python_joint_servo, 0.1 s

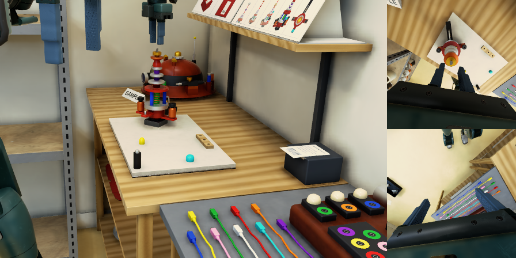R joints 116 46 -93 114 -67 97 -111, 381 -169 1176, 0 0 -100, 0 100 0, 110. L joints 57 105 -62 71 99 -88 -160, 247 710 1073, 0 1 -100, 79 -62 0, 32. Torso joints 468. Base. Camera 659 -739 1273, -18 93 -32, 98 20 4
right.servo_j([2.020, 0.807, -1.626, 1.993, -1.175, 1.689, -1.940])
right.gripper.move(0.110)
left.servo_j([0.993, 1.832, -1.085, 1.242, 1.724, -1.538, -2.794])
left.gripper.move(0.032)
torso.move(0.468)
base.move(0.000, 0.000, 0.000)

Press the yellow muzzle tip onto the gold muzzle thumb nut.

right.servo_j([2.021, 0.807, -1.625, 1.993, -1.174, 1.690, -1.940])
left.servo_j([1.003, 1.874, -1.124, 1.378, 1.745, -1.503, -2.643])
